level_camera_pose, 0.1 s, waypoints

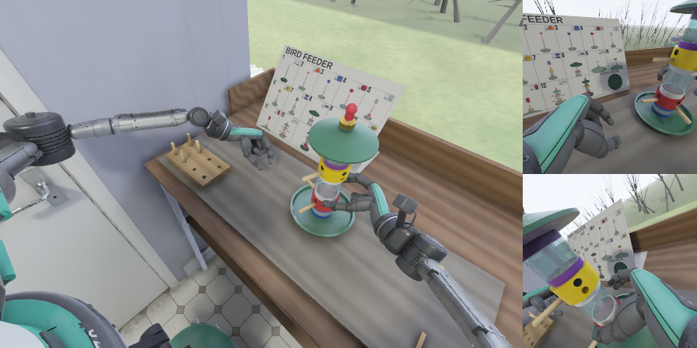R 174 473 369, -75 38 53, 58 0 82, 80, tips 15 0 124, 24 94 125, 7 95 125, -10 41 61, -22 39 56. L 2 511 503, 42 77 -47, -80 7 -60, 10, tips 16 -29 125, 16 -65 126, 6 -44 73, -10 -40 66, -21 -39 60. Base. Camera 1538, -1 74 67, 100 1 0
R544618342425538553558500582080t500500500i500500500m500500500r500500500l500500500 L500628376542577453420507440010t500500500i500500500m500500500r500500500l500500500 B500500500

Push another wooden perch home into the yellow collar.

R542619342440539570576500565076t500501500i500498500m500498500r500500502l500500502 L486626379533590470418511444010
